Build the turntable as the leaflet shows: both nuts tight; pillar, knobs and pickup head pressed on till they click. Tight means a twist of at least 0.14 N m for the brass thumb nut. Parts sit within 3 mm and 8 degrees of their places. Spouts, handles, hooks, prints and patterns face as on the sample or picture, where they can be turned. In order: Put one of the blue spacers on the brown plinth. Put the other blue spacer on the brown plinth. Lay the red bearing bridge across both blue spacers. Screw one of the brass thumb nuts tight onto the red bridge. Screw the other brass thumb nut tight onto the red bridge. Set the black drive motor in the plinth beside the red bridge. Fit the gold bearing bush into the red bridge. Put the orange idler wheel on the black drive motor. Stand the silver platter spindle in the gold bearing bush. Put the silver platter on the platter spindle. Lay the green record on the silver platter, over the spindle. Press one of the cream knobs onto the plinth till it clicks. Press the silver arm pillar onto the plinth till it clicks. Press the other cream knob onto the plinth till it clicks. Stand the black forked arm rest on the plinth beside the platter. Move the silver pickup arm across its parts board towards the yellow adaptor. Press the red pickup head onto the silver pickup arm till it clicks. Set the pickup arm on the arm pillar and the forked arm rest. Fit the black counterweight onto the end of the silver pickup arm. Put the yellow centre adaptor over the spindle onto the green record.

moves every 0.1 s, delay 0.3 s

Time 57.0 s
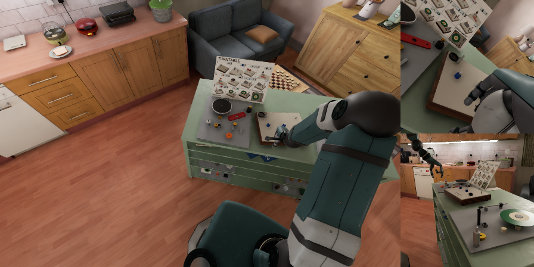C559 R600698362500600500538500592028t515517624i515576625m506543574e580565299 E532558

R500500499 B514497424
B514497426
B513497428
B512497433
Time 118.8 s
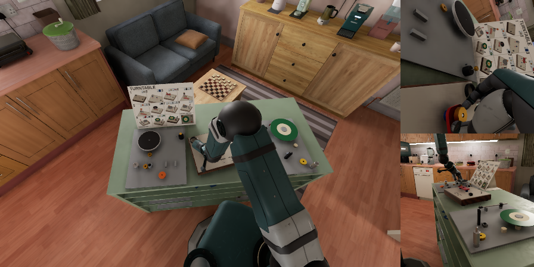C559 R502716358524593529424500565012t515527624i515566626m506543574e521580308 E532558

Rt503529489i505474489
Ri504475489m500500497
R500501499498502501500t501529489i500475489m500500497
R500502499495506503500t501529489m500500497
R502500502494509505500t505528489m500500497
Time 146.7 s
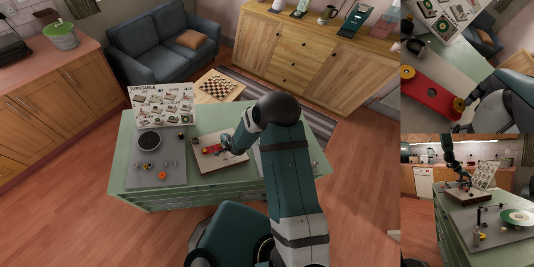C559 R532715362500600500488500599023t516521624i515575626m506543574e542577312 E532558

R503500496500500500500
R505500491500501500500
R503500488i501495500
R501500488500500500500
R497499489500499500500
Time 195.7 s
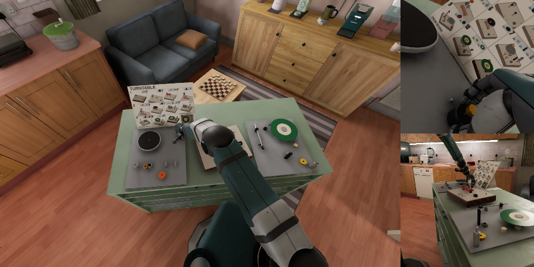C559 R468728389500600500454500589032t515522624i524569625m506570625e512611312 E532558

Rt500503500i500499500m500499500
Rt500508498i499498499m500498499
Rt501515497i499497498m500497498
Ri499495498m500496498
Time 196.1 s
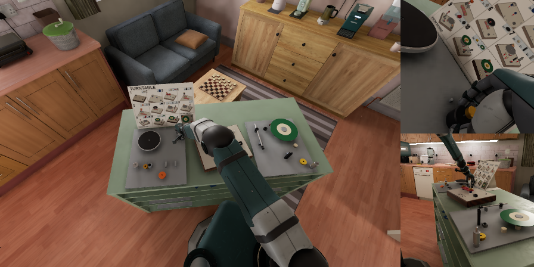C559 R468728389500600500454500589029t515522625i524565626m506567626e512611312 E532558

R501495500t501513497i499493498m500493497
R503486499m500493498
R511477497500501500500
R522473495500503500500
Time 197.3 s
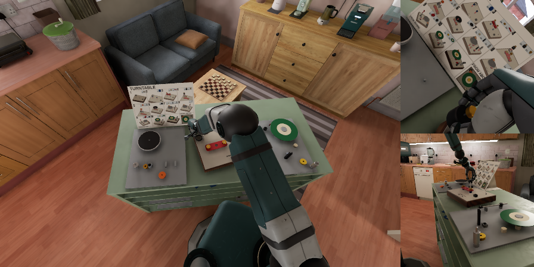C559 R492709383499600501465499594027t515525624i523566625m506567625e523584311 E532558

R503509499
hold
hold
hold
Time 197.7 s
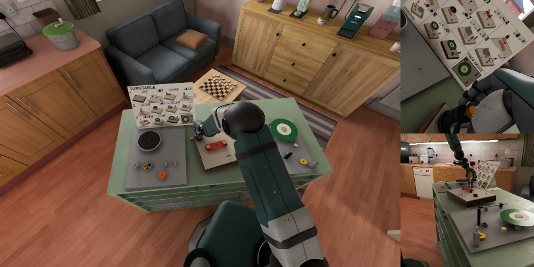C559 R497713382500600500467500594027t515525624i523566625m506567625e525585312 E532558

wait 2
R500502501
R500504501
R500505501
R500505500
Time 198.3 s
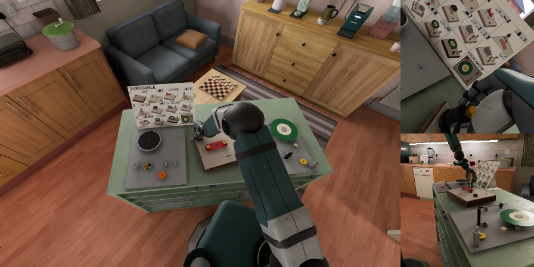C559 R497713382500600500467500594027t515525624i523566625m506567625e525586312 E532558

R501505500
R501505500
R500505500
R500504500
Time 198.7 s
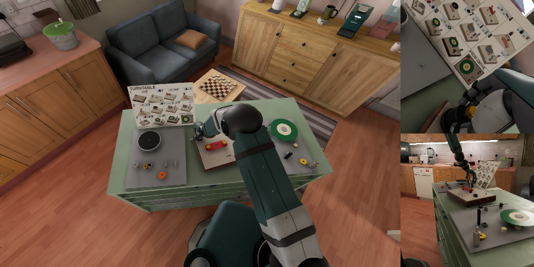C559 R497716382500600500467500594027t515525624i523566625m506567625e525588313 E532558

R500504500
R500505500
hold
R500500500
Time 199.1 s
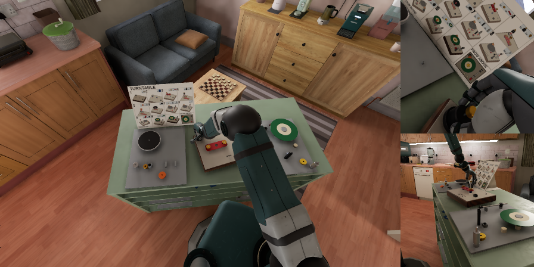C559 R497718382500600500467500594027t515525624i523566625m506567625e525590313 E532558

R500500500
hold
hold
hold
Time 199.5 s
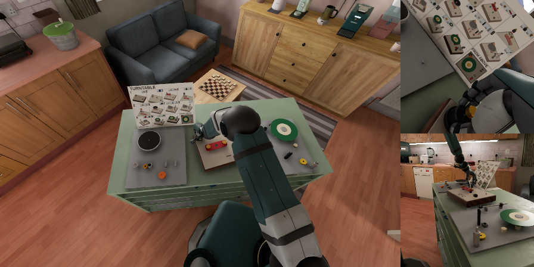C559 R497718382500600500467500594027t515524624i523566625m506567625e525590313 E532558

Ri500494499
Rt500511498i500496499m500495498
Rt500504499i500498499m500498499
Rt500499500i499501500m500501500
Rt500497500i499503500m500503500
Rt500495500i500505500m500505500
Rt500494500i500508500m500508500
Rt500497500m500505500
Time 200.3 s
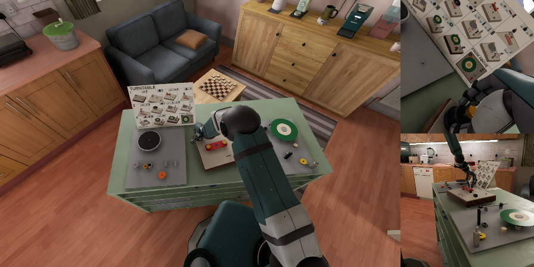C559 R497718382500600500467500594030t515522624i523567625m507569625e525590313 E532558

hold
R500499499
R496492497
R490485494500499501500
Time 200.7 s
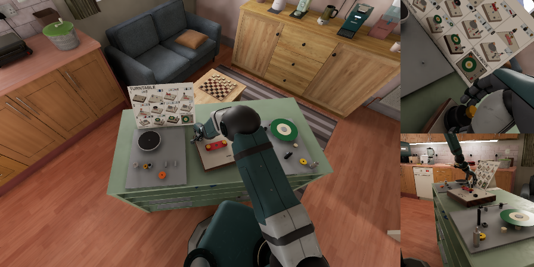C559 R497718382500600500467500594042t515518624i523575625m507575625e525590313 E532558

R477486486500496501500
R464492479499493500500
R457496475499492500500
R455497474500492501500
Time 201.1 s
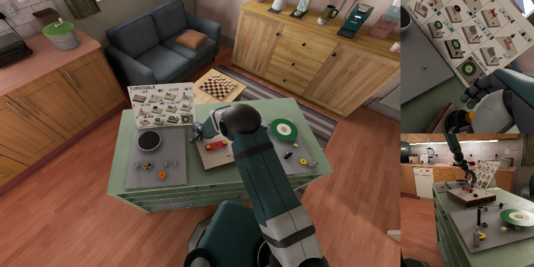C559 R491714379499600500464499593042t515518624i523575625m507575625e522586311 E532558

R455498473500492501500
R454499473499492501500
R453501473499492501500
R453501472499491501500
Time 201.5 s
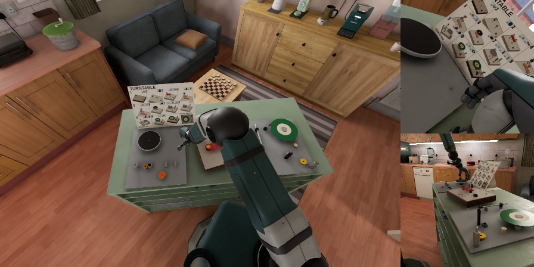C559 R473712368498600500453500588042t515518624i523575625m507575625e513584306 E532558

R454501472500491501500
R455501473500492501500
R454502473499492501500
R454504473499492501500
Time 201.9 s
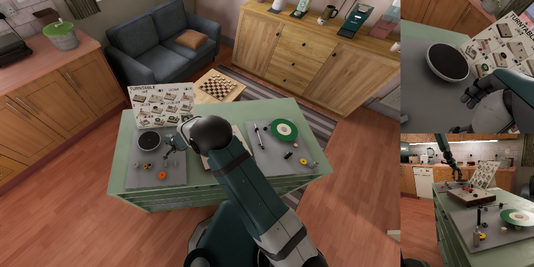C559 R453713357498600499442500581042t515518624i523575625m507575625e503585300 E532558

R456505473499493501500
R459506474499493501500
R465509478500494501500
R472511483500495501500
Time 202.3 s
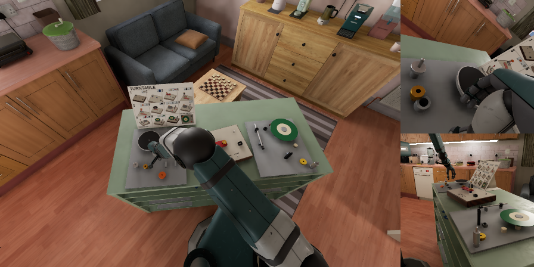C559 R434714346497600497433500574042t515518624i523575625m507575625e494589293 E532558

R482512489
R491512494
R497508497
hold
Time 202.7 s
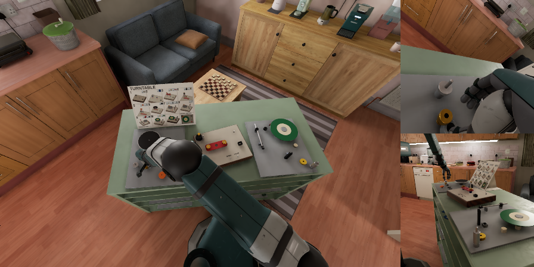C559 R423718339497600496428500569042t515518624i523575625m507575625e489594290 E532558

R500500499500500500500
hold
R500500500t500502500i500498500m500498500
R500507500t500504500i500499500
R500514500t500502500i500498500
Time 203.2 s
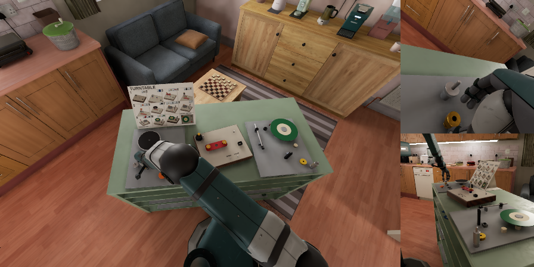C559 R421721338496600496428500569042t515518624i523575625m507575625e487598289 E532558

R500515499500499500500t500504500m500499500
R500512499t500499500
R500507500
R500503500
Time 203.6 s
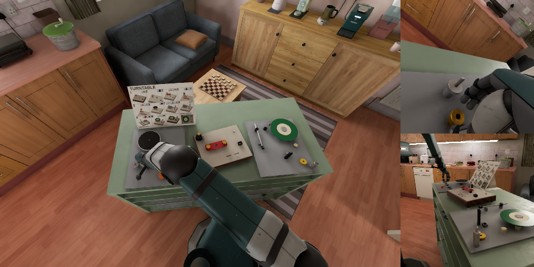C559 R421725338497600496427500569037t515521624i523573625m507573625e487602290 E532558

Rm500501500
hold
Rt500504500i500496500m500496500
hold
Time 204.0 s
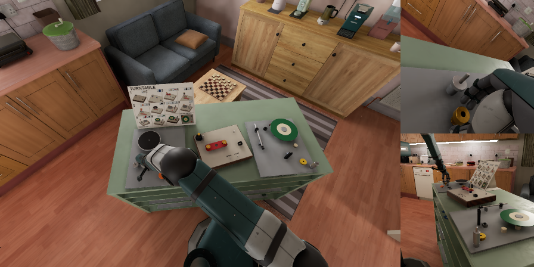C559 R421727338497600496427500569038t515520624i523573625m507573625e486604290 E532558

R500500500500500500500t500504500i500496500
Rt500504500i500496500m500495500
Ri500496500
Rt500503500i500496500m500496500
R501499500t500504500i500496500m500495500
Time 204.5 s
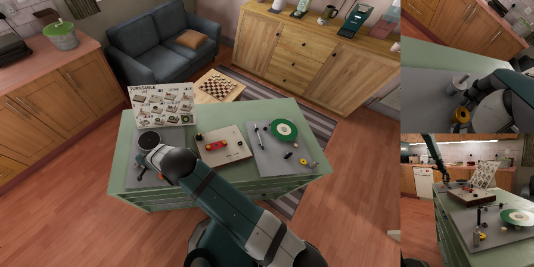C559 R421727338497600496427500569029t515524624i523568625m506568625e486604290 E532558

Ri500496500
Rt500504500i500496500m500495500
Rt500501500i501500500m500499500
Rt500507498i500498499m500498498
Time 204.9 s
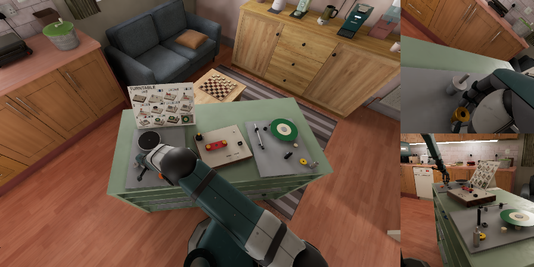C559 R421727338497600496427500569021t515528624i523564625m507563625e486603290 E532558

Rt501512497i499496499m500496498
R500499500t501513496i499495498m499494497
R500489500i499493498m499493498
R502477500t501512497
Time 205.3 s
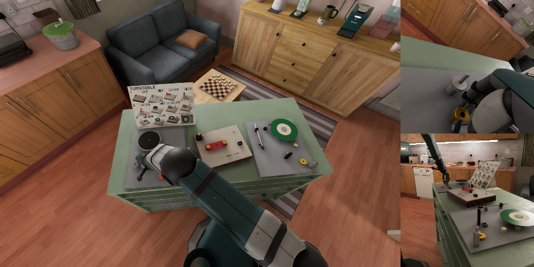C559 R421727338497600496427500569019t515529624i524563625m507563625e486603290 E532558

R513469503500502500500
R526467507500504500500
R538472511500506500500
R546480513500507500500
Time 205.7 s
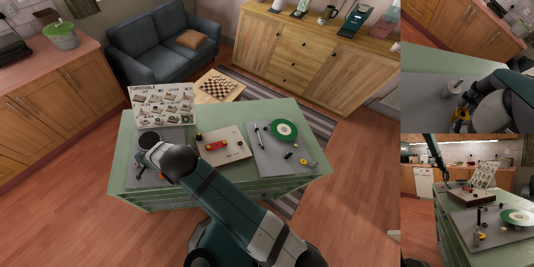C559 R423719338496600496428500569018t516530624i524563625m506562625e488595290 E532558

R550486514500508500500
R551489515500509499500
R552491515499509499500
R552493516500509499500
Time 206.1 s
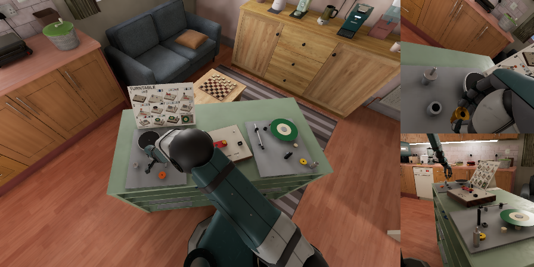C559 R441710343495600497436499576018t516530624i524563625m506562625e497582293 E532558

R552494516500510500500
R552494515500510500500
R552494515500510499500
R553495515500510499500
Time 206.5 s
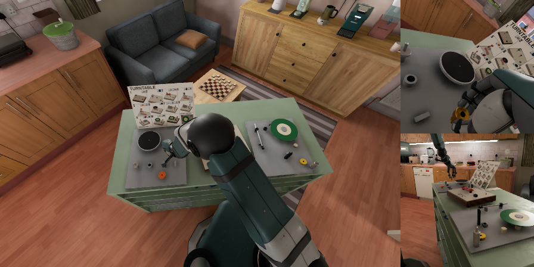C559 R463706350495600497447500585018t516530624i524563625m506562625e507575297 E532558

R553496516500511500500
R553497516500511500500
R553498515500511500500
R553499515500511499500
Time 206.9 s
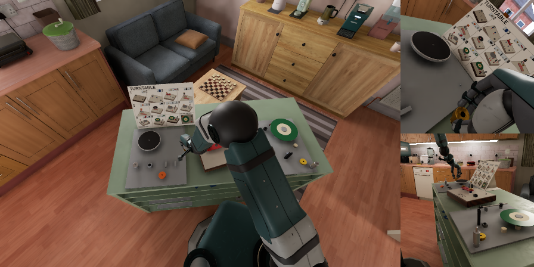C559 R485704356495600498461500592018t516530624i524563625m506562625e519571301 E532558

R552501515500511499500
R550503514500511500500
R543505512500509500500
R535508509500507499500
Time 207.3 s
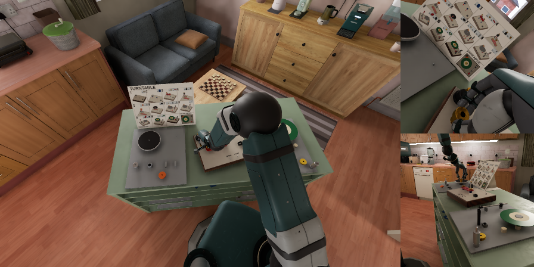C559 R507704362495600499477500597018t516530624i524563625m506562625e530570305 E532558

R523510506500505499500
R512511504
R505508502500501500500
hold
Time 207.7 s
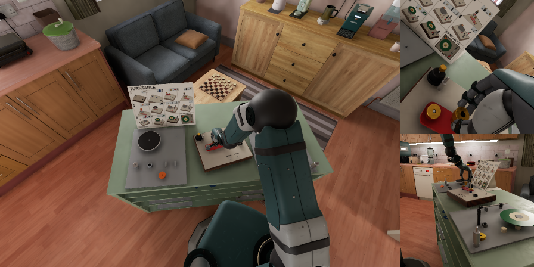C559 R522707366495600499488500599018t516530624i524563625m506562625e537572308 E532558

hold
hold
hold
hold
R500501501
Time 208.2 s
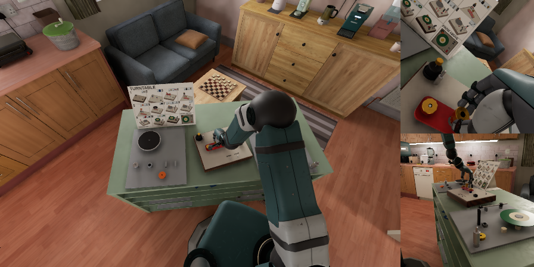C559 R523709367495600499489500599018t516530624i524563625m506562625e538574310 E532558

R499503502
R499504502
R500505501
R500504500
R500504500
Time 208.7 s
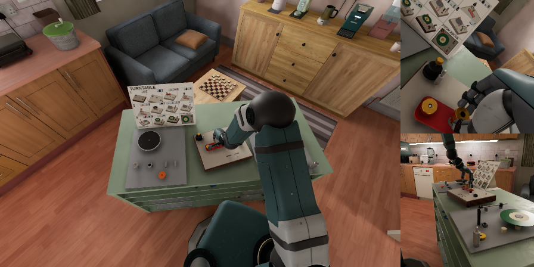C559 R523711367495600499489500599018t516530624i524563625m506562625e538575310 E532558

R500504500
R500505499
R501505499
R501504499
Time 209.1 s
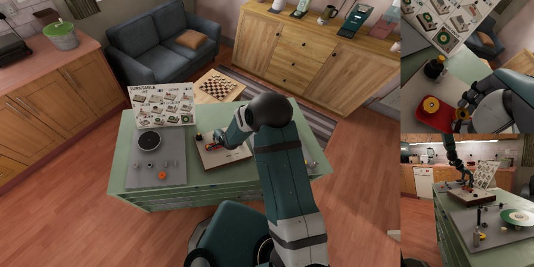C559 R523713367495600499489500599018t516529624i524563625m506561625e538577311 E532558

R500504500
R500504500
R500504499t500512497m501495498
R500504499
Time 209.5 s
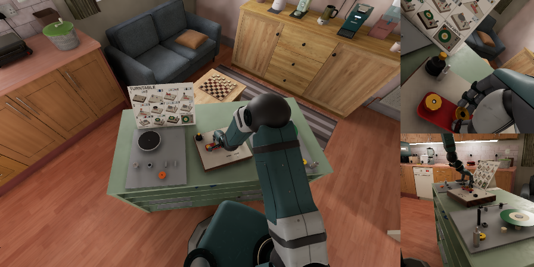C559 R523715367495600499489500599018t516529624i524563625m506561625e538579312 E532558

R500503500
R500500500
hold
hold
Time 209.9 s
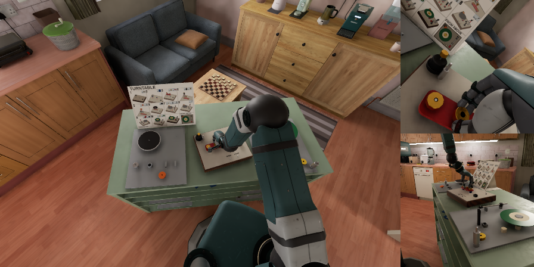C558 R523716367495600499489500599018t515529624i524562625m507561625e537580313 E532558

hold
hold
hold
Rt501511497i499495499m499496499
Rt500505499i499498499m500498499
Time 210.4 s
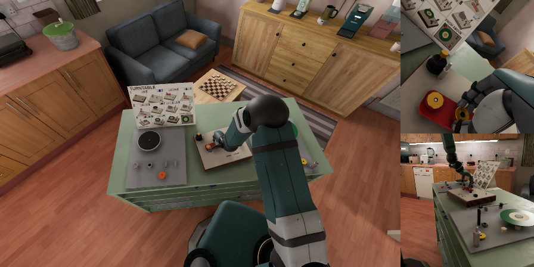C559 R523716367495600499489500599018t515529624i524562625m507562625e537580313 E532558

Rt500499500i500501500m500501500
Rt500497500i500503500m500503500
Rt500495500i500505500m500505500
Rt500486500i500514500m500517500
Rt500486500i500515500m500521500
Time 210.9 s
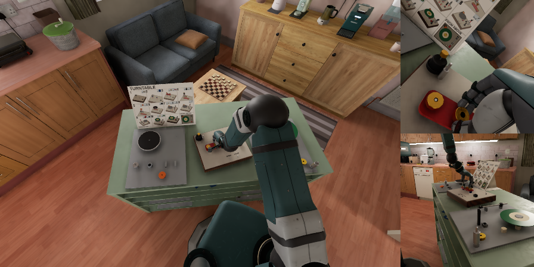C559 R523716367495600499489500599021t515527624i524564625m507563625e537580313 E532558

Rt501490500m499520499
Rm499508500
Rm500499500
R500499500m500495501
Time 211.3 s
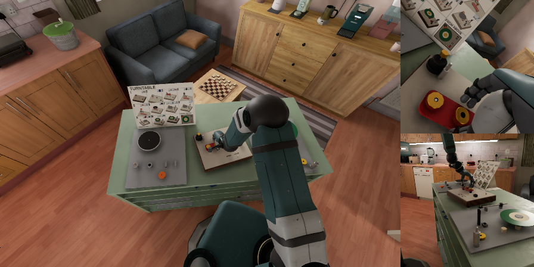C559 R523716367495600499489500599052t515514624i524579625m507583625e537580313 E532558

R498491498500499500500
R494481496500498500500t500501500
R481480489500495500500
R466485482500491499500
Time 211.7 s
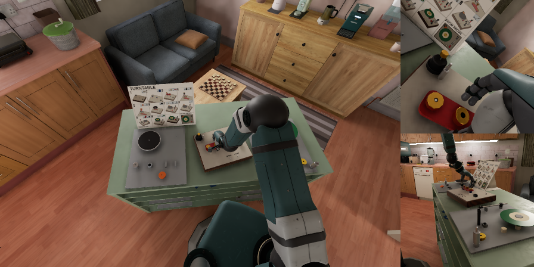C559 R522715367495600499488500599053t515513624i524580625m506581625e537579312 E532558

R457492477500488499500
R453498475500488499500
R452503474500487500500
R452505474500487499500
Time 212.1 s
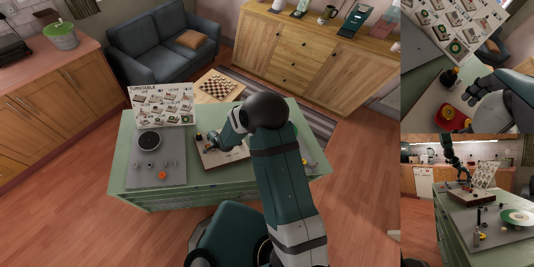C559 R510708360496600499476500597052t515513624i524580625m506581625e531572307 E532558

R452507474500487499500
R452508474500487500500
R453508474500488500500
R453509474500487500500
